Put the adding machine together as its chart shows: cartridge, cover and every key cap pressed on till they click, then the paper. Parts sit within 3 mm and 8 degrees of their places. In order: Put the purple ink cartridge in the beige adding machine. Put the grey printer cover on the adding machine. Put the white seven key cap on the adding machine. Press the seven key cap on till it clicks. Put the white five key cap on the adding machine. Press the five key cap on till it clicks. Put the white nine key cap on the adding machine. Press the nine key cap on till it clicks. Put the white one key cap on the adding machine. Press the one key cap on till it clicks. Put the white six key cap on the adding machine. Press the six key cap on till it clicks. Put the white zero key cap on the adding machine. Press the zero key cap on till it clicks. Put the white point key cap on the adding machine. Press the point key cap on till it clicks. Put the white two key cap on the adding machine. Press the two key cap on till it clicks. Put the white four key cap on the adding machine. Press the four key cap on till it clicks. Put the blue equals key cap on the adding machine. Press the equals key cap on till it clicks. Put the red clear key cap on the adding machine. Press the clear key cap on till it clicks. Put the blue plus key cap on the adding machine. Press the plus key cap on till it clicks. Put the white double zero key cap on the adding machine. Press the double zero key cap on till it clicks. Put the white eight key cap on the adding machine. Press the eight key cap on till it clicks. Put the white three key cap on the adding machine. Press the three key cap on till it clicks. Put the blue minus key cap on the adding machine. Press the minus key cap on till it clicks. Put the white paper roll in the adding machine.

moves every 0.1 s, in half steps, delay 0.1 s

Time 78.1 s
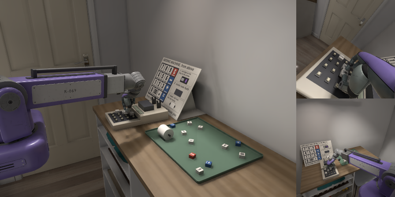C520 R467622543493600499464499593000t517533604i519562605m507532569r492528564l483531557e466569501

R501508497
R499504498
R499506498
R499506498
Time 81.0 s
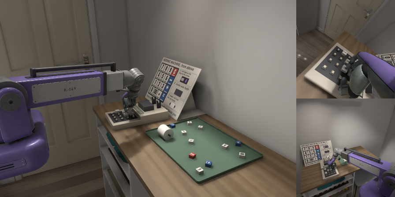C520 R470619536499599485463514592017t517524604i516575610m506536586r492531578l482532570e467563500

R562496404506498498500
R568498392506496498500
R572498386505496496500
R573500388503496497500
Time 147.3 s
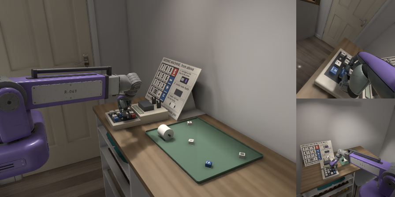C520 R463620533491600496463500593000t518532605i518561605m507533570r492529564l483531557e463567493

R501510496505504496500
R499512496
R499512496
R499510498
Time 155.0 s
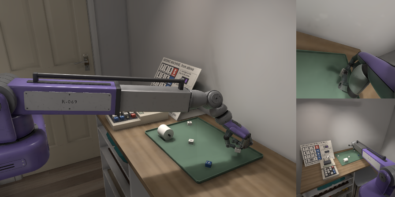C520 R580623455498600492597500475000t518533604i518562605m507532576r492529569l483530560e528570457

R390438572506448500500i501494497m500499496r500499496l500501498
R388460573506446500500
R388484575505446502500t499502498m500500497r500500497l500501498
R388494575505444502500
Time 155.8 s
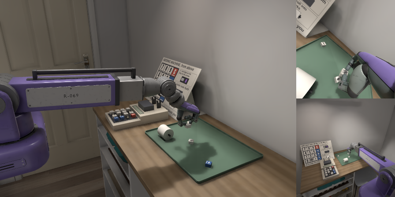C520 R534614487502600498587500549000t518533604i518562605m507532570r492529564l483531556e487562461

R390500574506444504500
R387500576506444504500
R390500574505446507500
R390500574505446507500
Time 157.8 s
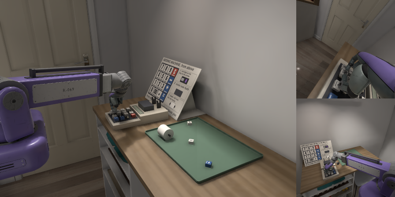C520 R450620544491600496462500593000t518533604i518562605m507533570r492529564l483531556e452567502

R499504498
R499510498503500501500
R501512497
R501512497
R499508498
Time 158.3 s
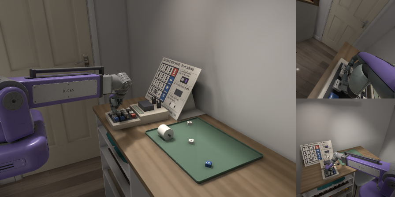C520 R450622544491600498462499593000t518533604i518562605m507533570r492529564l483531556e453569502

R499504498t498502498r500500498
R499504498
R499506498
hold
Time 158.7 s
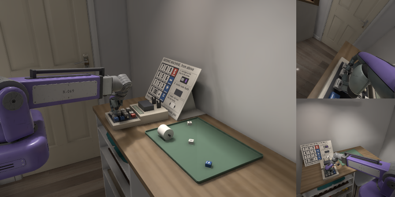C520 R450624544491600497462499593000t518533604i518562605m507533570r492529564l483531556e453570502

hold
hold
Rt500501499i501497498r500500499
R501496497t501500500i500501500r500500501
Rt500499500r499500500
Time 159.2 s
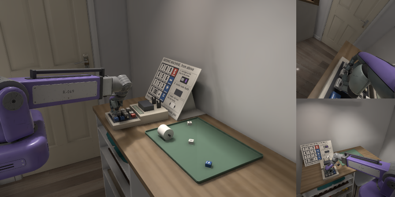C520 R450624544491600497462499593000t518533604i519562605m507533570r493529564l483531556e453570502

R499494498r500500499
R499492498t500498500i500501500r500500499
R501488497499500498500t500496500i499504500m500500505r500500503l500500505
R503488490492498496500t500493500i499507500m500502509r499501506
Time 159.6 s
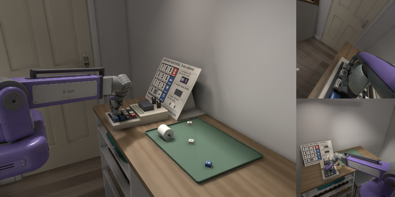C520 R450623544491600497462499593002t518531604i518563605m507533570r493528565l483531556e452569502

R505488483485498493500t499494501i499507500m500502509l499501509
R507492478480498492500t499496500m500501505r499502508l499500505
R505498479480498492500m500501503l500500506
R504516486m500501503r500502505l500500505
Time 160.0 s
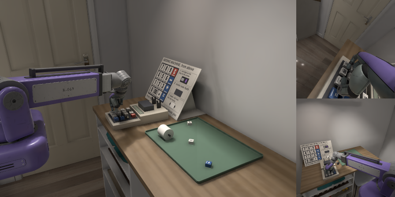C520 R451621540496599487462511592013t517524604i517571605m507534579r491530574l482531564e452565504

R501532496r500501503l500501505
R501524497m500501503l500501502
R501516496i499502503m499501503l500501502
Ri499504505
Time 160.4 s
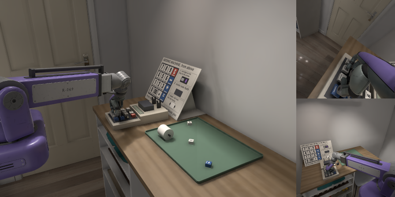C520 R451624540496599484461513591013t517524604i518568601m507535583r491531578l482532569e452568504

Ri498504506m500501503
Ri498505507
R502502493i498506507
R502484493i498507508m500500501
R502468495i498507506
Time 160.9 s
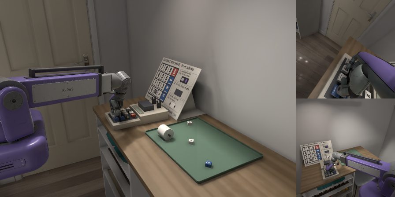C520 R451623540496599484461513591014t517524604i517570604m507536586r491531578l482532570e452566504

R501456497497500499500
R499462498i500499498
R499478498i501497496
Ri501497497
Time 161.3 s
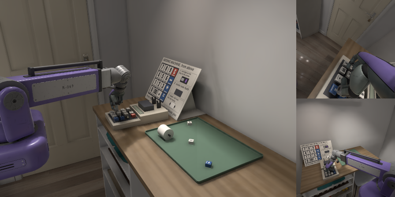C520 R452616539497599483462515591016t517524604i516574608m507536587r491531578l482532570e452560504

hold
Ri500499499
B499500500
B492504500
B478511501
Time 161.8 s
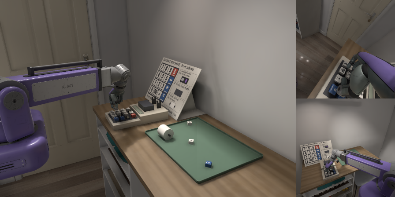C520 R451616539497598483461515591015t517524604i517572605m507536587r491531578l482532570e450560504

B466517501
B462520501
B465518501
B476512500
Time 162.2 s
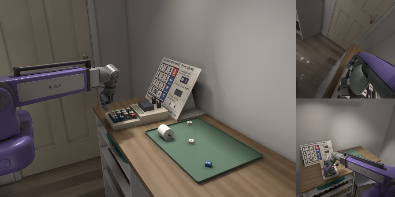C520 R434616540497598483461515591015t517524604i517572605m507536587r491531578l482532570e433560505

hold
hold
hold
hold
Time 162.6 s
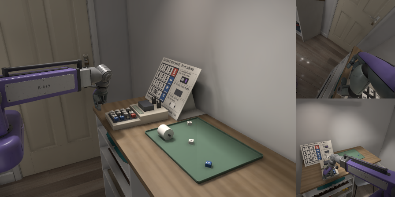C520 R431616540497598483461515591015t517524604i517572605m507536587r491531578l482532570e431560505

hold
hold
hold
R503486497
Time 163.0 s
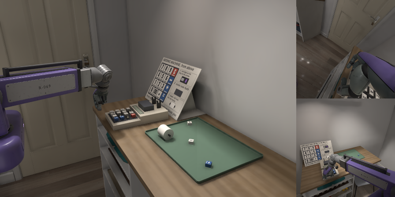C520 R430616540497598483461515591015t517524604i517572605m507536587r491531578l482532570e431560505

R510478492500502500500
R536482477502508499500
R567492462504512499500
R595498446505516496500
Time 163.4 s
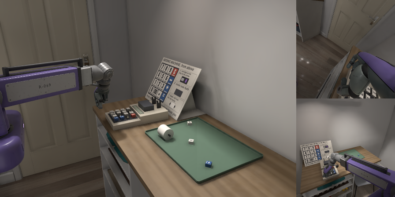C520 R435613537497599484465514592015t517524604i517572605m507536587r491531578l482532570e436558500

R612498438505520496500
R617498434505522496500
R619500433504522494500
R619500433504522494500
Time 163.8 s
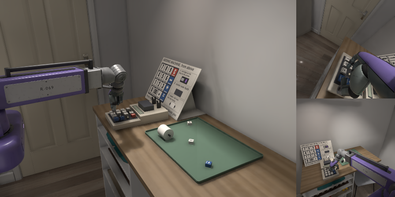C520 R458613525497599488478511597015t517524604i517572605m507536587r491531578l482532570e452558487

R619498433504522494500
R619498433504522492500
R619500433504522492500
R617500434504522492500
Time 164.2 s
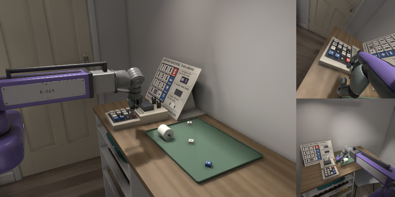C520 R483613512499600492494508600015t517524604i517572605m507536587r491531578l482532570e469559475

R619500433504522492500
R619498433504522492500
R619500433504522492500
R617510434504522492500
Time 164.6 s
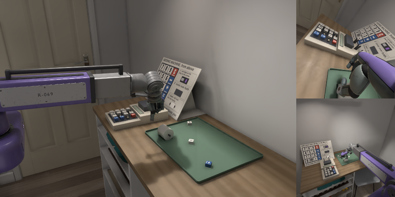C520 R511613497502600496512504599015t517524604i517572605m507536587r491531578l482532570e486560463

R617526434502522493500
R617552436502522493500
R612572438501522491500
R589568450501518491500
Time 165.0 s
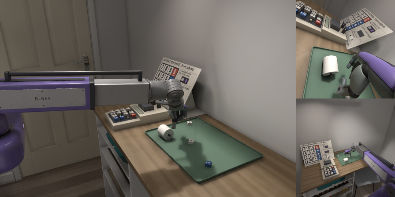C520 R532621485505600497525502597015t517524604i517572605m507536587r491531578l482532570e504569452

R560552464500512494500
R528526484
R509508495
hold
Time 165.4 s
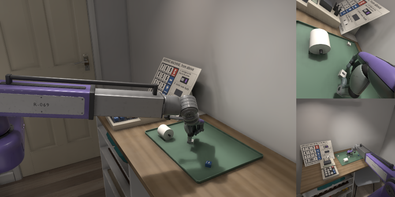C520 R544630479508600497532500595015t517524604i517572605m507536587r491531578l482532570e510575449

hold
hold
hold
R498498501
hold
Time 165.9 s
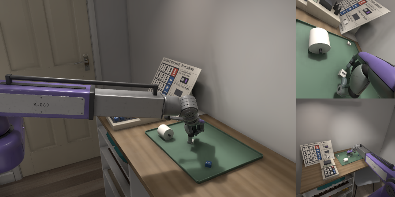C520 R543630480508600497532501595015t517524604i517572605m507536587r491531578l482532570e509575449

hold
R497498499
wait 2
R499510498502500499500t500503500i500497500
R502518499t501505500i501495500
R502514499
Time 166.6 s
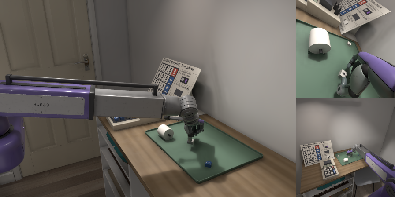C520 R543632480508600497532500595013t517525604i517570605m507536587r491531578l482532570e509577449

Ri500495500
R497498499t500502500i500495500
Rt500502500i501495499
Rt500502500i501495499
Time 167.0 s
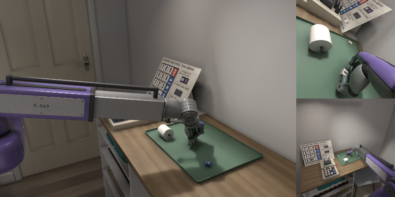C520 R543633480508600497532500595005t518530604i518564605m507536586r491531578l482532570e510578449

Ri501495499
Ri500498499
Rt500503498i500497498m500499496r500499496l501500498
Rm500498496l501499496
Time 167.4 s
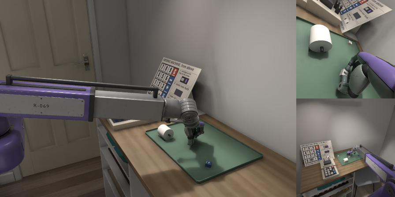C520 R543633480508600497532500595003t518530604i518561605m507536586r491531578l482532570e510578449

Rt500504498i501495498m500498496r500499496
R499492498m500498496r500499496l501499496
R496482501500502500500t500504498i501495498m500498496r500499496l502500496
R485468512500514500500m500499496r500499496l502500496
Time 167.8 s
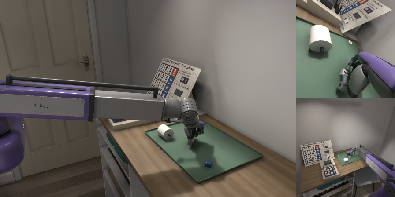C520 R543632480508600497532500595000t518532604i519561605m507534581r492530573l483531565e509577449

R469454528501528502500i501494497m500499496r500499496l501500496
R448436550501548504500m500499496r500499496l500500497
R431426569504564505500m500499496r500499496l500500497
R421438576504574505500m500499496r500499496l500500497
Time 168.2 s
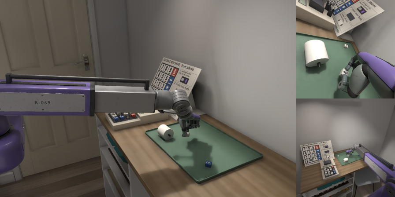C520 R536621487505600496555500583000t518532604i519562605m507532576r492529569l483531560e493566460

R419460579503576503500
R419482579503576503500m500500497r500500497
R419494579505576502500
R419498579507576502500
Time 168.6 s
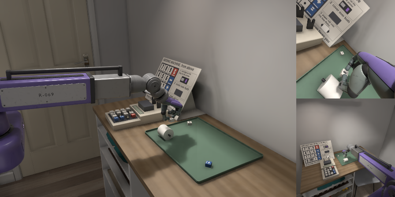C520 R519614504501600497590500543000t518533604i519562605m507532572r492528565l483531557e470562481

R419498579507578502500m500501498r500501498
R419498579504578501500
R421498578504578501500
R421500578504576501500
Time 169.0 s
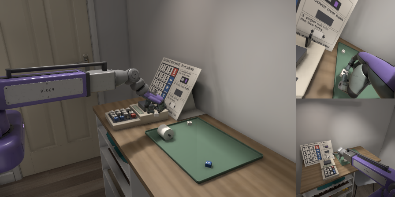C520 R502614520501600502599500489000t519533604i518562605m507533570r492529564l483531557e454562505

R419500579504578501500
R419500577504576499500
R417500578504576499500
R419502577504576499500
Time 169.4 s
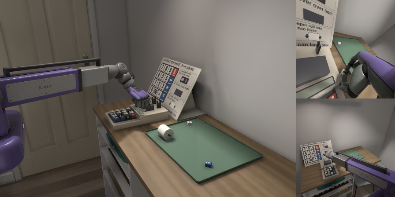C520 R486614537505600505579499439000t519533604i518562605m507533570r492529564l483531557e443562531

R424508575503574501500
R440522559503558501500
R457534540501540502500
R477526519501520502500
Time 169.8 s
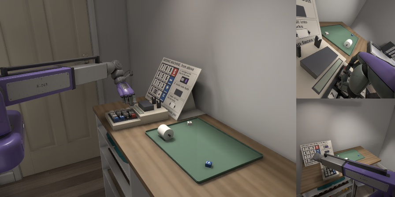C520 R472617551510599505543500410000t519533604i518562605m507533570r492529564l483531557e439566551

hold
hold
hold
hold
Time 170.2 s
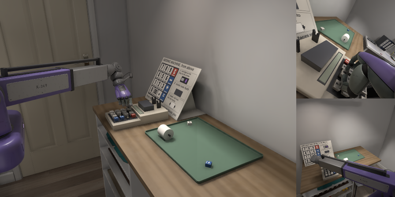C520 R470620552510599504538500407000t519533604i518562605m507533570r492529564l483531557e439567553

hold
R501498497
hold
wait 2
R499506498501500496500
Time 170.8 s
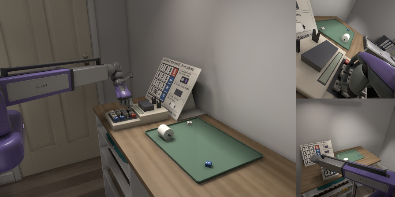C520 R470620552509599504538500408000t519533604i518562605m507533570r492529564l483531557e439567553

R501512497503498490500
R501514497
R499510496501498496500
R499508496
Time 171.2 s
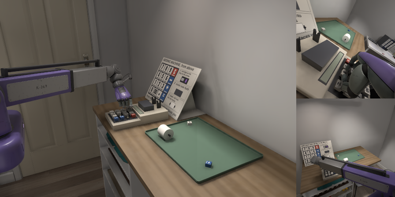C520 R470622553513599505539500408000t519533604i518562605m507533570r492529564l483531557e437570552

R499506496
R499504498
R499504498
hold
